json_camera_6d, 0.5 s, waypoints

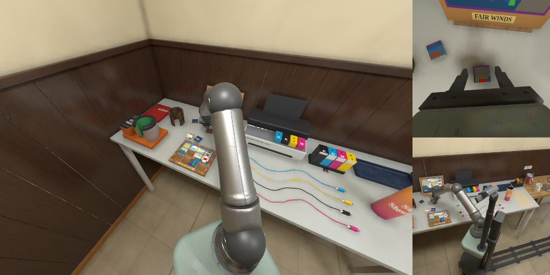R 23 -81 961, 12 28 95, 97 17 -17, 63. Base. Head -21 45. Camera 678, 0 -71 -71
{"arm": {"position": [0.023, -0.081, 0.961], "rotation": [0.210, -0.944, 0.256, 0.971, 0.170, -0.169], "gripper": 0.063}, "base": [0.000, 0.000, 0.000], "head": [-0.367, 0.788]}

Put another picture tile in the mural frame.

{"arm": {"position": [0.023, -0.059, 0.983], "rotation": [0.210, -0.944, 0.255, 0.971, 0.171, -0.169], "gripper": 0.063}, "base": [0.000, 0.000, 0.000], "head": [-0.367, 0.788]}
